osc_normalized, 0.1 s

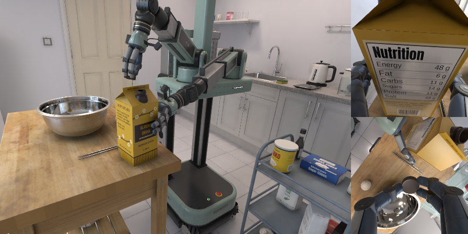R 294 -621 261, 10 -31 -94, 71 -64 29, 23, tips 0 -20 145, 12 21 146, -12 19 146. L 406 -636 130, 20 -95 -23, -98 -20 0, 126, tips 0 75 145, 12 -73 146, -12 -73 147. Camera 984 -902 386, -77 53 -36, 56 83 5

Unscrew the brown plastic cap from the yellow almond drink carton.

[-0.061, 0.008, -0.127, 0.041, 0.023, -0.009, 0.87, 0.000, 0.000, 0.000, 0.000, 0.000, 0.000, 0.000, 0.000, 0.000, 0.000, 0.000, 0.000, 0.000, 0.000, 0.000, -1.00, 0.000, 0.000, 0.000, 0.000, 0.000, 0.000, 0.000, 0.000, 0.000]
